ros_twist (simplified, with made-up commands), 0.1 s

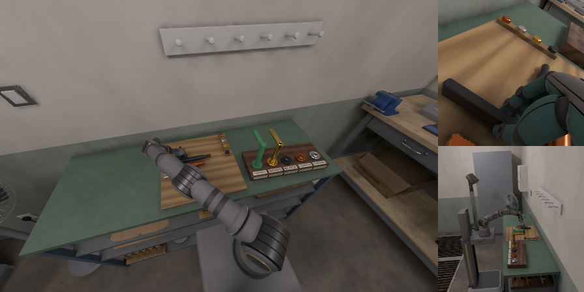R 583 213 25, 29 -1 -96, -2 -100 0, 7, tips 13 30 104, 19 49 106, 3 50 105. Base. Camera 17 139 688, 65 -18 -73, -26 -97 0

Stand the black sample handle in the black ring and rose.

twist: {linear: {x: 0.005, y: -0.004, z: 0.013}, angular: {x: 0.13, y: 0.01, z: 0.01}}
gripper: {position: 0.000}
thumb: {thumb_x: 0.000, thumb_y: 0.000, thumb_z: 0.000}
index: {index_x: 0.000, index_y: 0.000, index_z: 0.000}
middle: {middle_x: 0.000, middle_y: 0.000, middle_z: 0.000}
cmd_vel: {linear: {x: 0.000, y: 0.000}, angular: {z: 0.00}}
